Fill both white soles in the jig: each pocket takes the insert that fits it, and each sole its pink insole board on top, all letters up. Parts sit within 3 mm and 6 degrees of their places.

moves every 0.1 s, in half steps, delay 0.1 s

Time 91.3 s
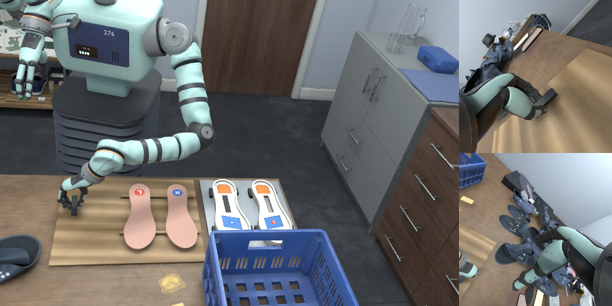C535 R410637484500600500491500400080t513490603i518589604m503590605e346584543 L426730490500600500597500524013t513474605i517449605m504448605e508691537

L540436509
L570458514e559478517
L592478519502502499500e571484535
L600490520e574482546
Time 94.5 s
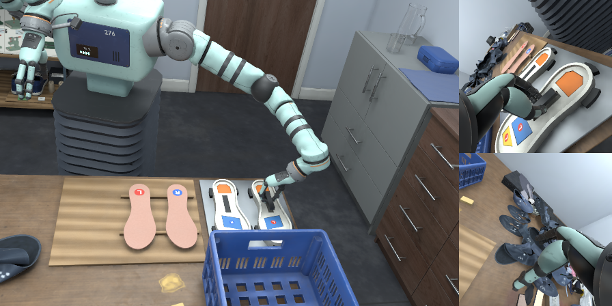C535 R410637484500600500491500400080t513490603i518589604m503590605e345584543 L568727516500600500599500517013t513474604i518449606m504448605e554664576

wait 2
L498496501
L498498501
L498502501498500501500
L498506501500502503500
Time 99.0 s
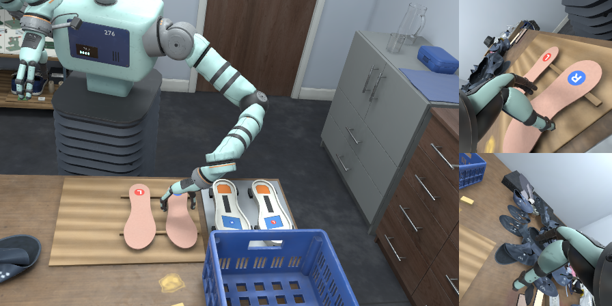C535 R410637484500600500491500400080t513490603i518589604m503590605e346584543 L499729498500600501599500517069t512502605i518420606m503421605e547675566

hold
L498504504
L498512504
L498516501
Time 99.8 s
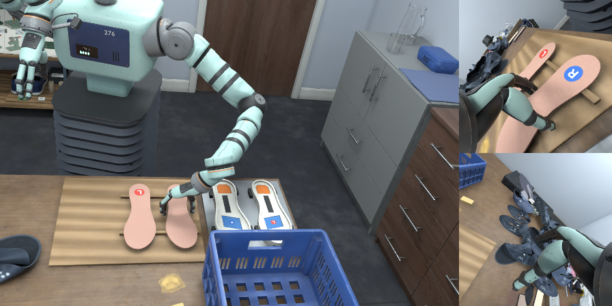C535 R410637484500600500491500400080t513490603i518589604m503590605e346584543 L499733498500600500599500517069t512502605i518420606m503421605e546677566

Lt500493500i500507500m500505500
Lt500490500i500510500m500505500
L498498501t500497500i500503500m500505500
Li500503500m500505500
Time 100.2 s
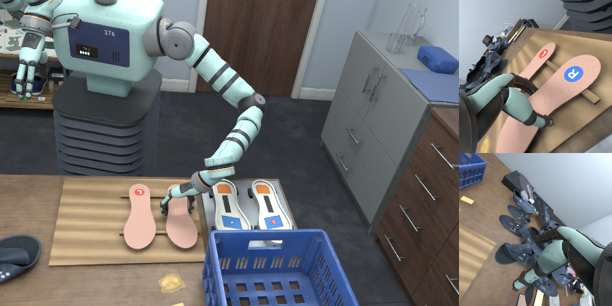C535 R410637484500600500491500400080t513490603i518589604m503590605e346584543 L499733498500600500599500517057t513495605i518427606m503425605e546677566

Lt500498500i500501500m500501500
Lt500491500i500504500m500501500
Lt501486500i500506500m500502500
L500494503
L500478503t500488499i500508499m500505499
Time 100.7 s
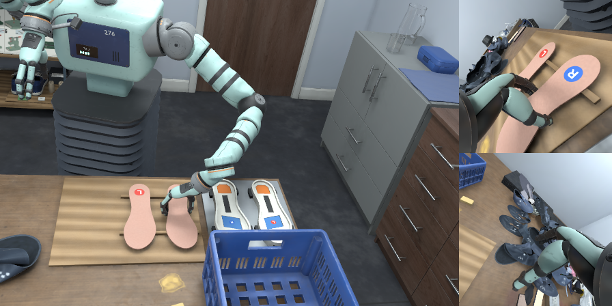C535 R410637484500600500491500400080t513490603i518589604m503590605e346584543 L499733498500600500599500517054t513494605i518428606m503426606e546677566

L500460503t500489499
L502440503
L514428504i499507500
L541438510
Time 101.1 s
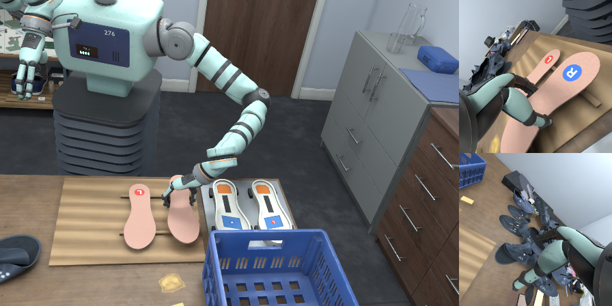C535 R410637484500600500491500400080t513490603i518589604m503590605e346584543 L500724498501600500599500517054t513494605i518429605m503426605e549672566

L569458517
L587478520
L596492521
L596498521
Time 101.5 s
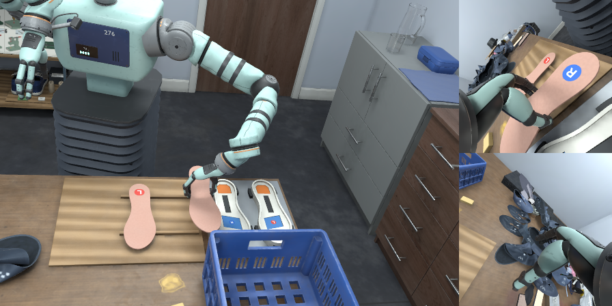C535 R410637484500600500491500400080t513490603i518589604m503590605e346584543 L516716501500600500599500517054t513494605i517429605m503426605e554663572

L590502520
L566516516
L541532510
L521532507
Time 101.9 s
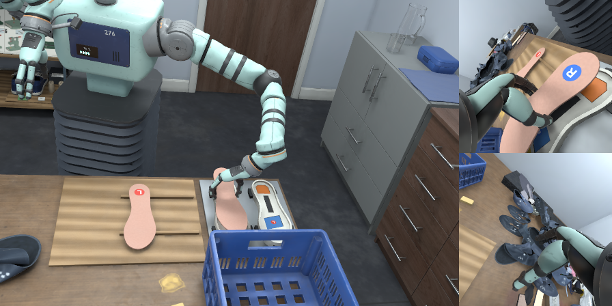C535 R410637484500600500491500400080t513490603i518589604m503590605e345584543 L534719505500600500599500517054t513494605i517429605m503426605e556660577

L505522503
L498512501
hold
hold
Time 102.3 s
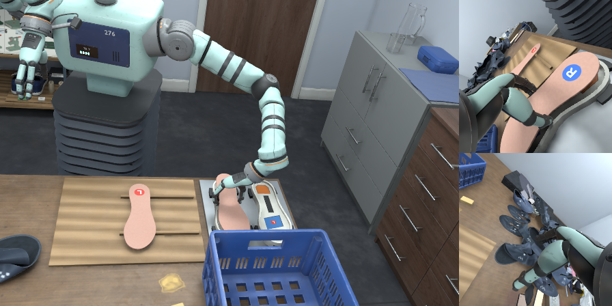C535 R410637484500600500491500400080t513490603i518589604m503590605e345584543 L535724505500600500599500517054t513494605i517429605m503426605e555664576

hold
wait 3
L497494502
hold
hold
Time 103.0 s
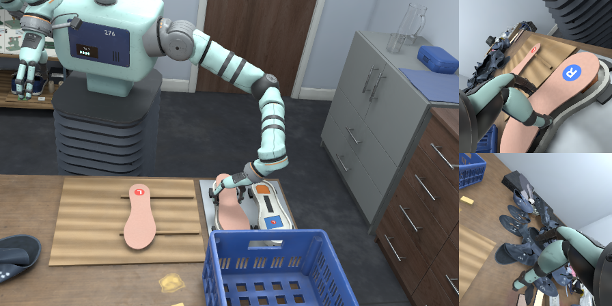C535 R410637484500600500491500400080t513490603i518589604m503590605e346584543 L535724505500600500599500517054t513494605i517429605m503426605e555664576

hold
L498502504
L499508506
L499508506
L498506504
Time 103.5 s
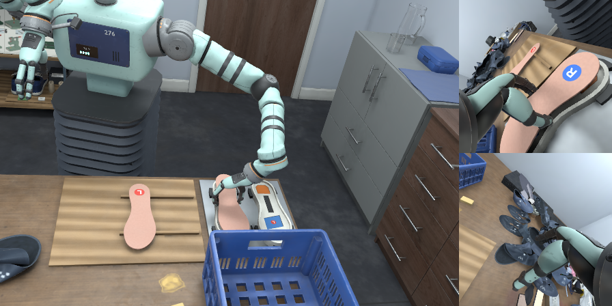C535 R410637484500600500491500400080t513490603i518589604m503590605e346584543 L535725505500600500599500517054t513494605i517429605m503426605e554664577

L497504502
L498504501
L498502501
hold
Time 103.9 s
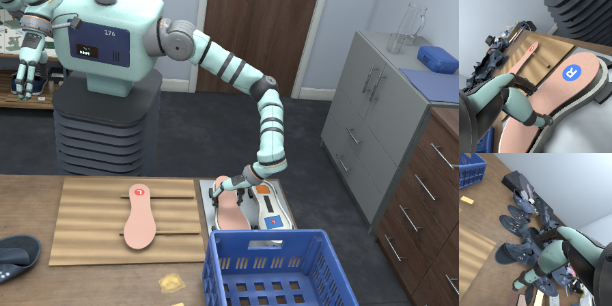C535 R410637484500600500491500400080t513490603i518589604m503590605e346584543 L535728505500600500599500517054t513494605i517429605m503426605e554666577

hold
Lt500494500i500503500m500502500
Lt500499500i500499500m500500501
Lt500501500m500499500
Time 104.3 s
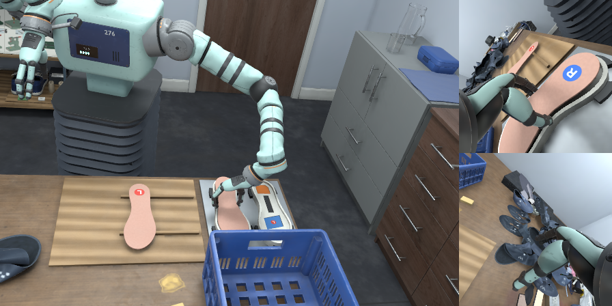C535 R410637484500600500491500400080t513490603i518589604m503590605e346584543 L535728505500600500599500517054t513494605i517429605m503426605e554666577

Lt500501500i500498500m500498500
Lt500502500i500498500m500497500
Lt500502500i500497500m500497500
Li500498500m500497500
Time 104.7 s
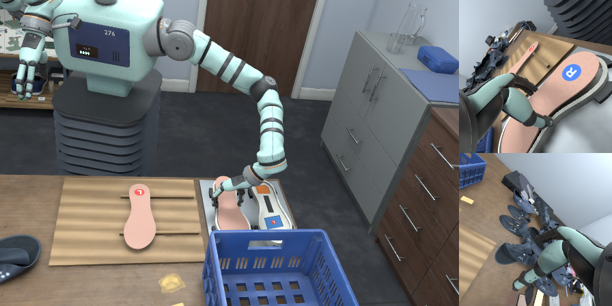C535 R410637484500600500491500400080t513490603i518589604m503590605e346584543 L535728505500600500599500517058t513496605i517427605m503425605e554666577

Lm500497500
Li500499500m500499500
Lm500501500
Li500499500
Li500499500
hold
L497486502t500503500i500497500m500497500
L493470501i500497500
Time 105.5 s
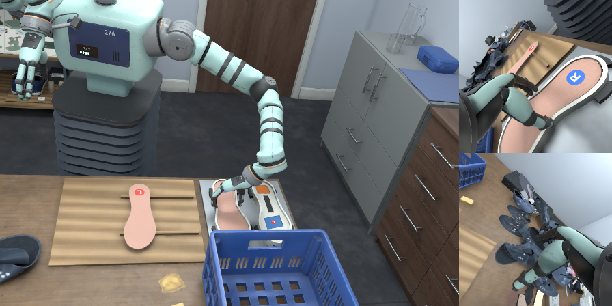C535 R410637484500600500491500400080t513490603i518589604m503590605e346584543 L535728505500600500599500517062t512498605i518424606m503423605e554666577

L475460497
L443458492
L418466486
L404482485
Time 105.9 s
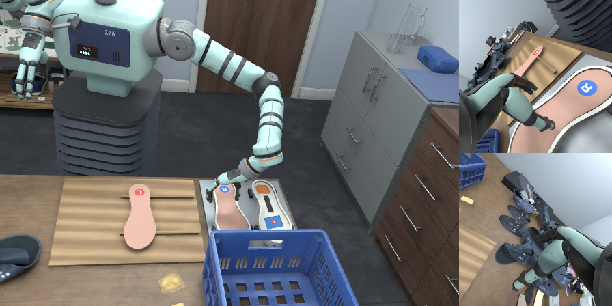C535 R410637484500600500491500400080t513490603i518589604m503590605e345584543 L529721504501600500599499517068t512501605i518421606m503420605e555662576

L398494481
L395496481
L394496482
L394496482
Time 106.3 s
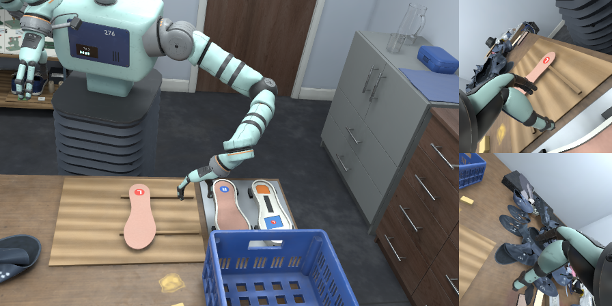C535 R410637484500600500491500400080t513490603i518589604m503590605e346584543 L511719500501600500599499517068t512501605i518421606m503420605e553665569

L394496482
L394496482e459540448
L405504483
L420516487
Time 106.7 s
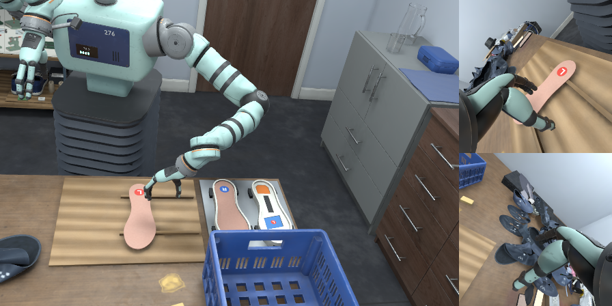C535 R410637484500600500491500400080t513490603i518589604m503590605e346584543 L485719496501600501599499517068t512501605i518421606m503420605e546672559

L445526492
L475530497
L493528501
L497524502
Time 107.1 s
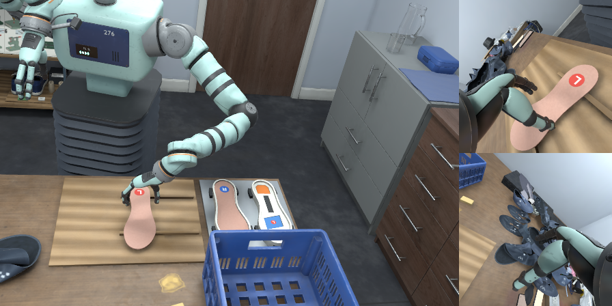C535 R410637484500600500491500400080t513490603i518589604m503590605e346584543 L473725493500600501599499517068t512501605i518421606m503420605e539679553

L497516502
L498508501
hold
L500496503
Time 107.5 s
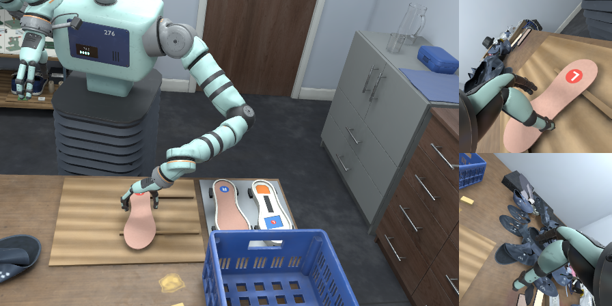C535 R410637484500600500491500400080t513490603i518589604m503590605e346584543 L473729493500600500599500517068t512501605i518421606m503420605e537681554

hold
hold
hold
L498506501
L500514503
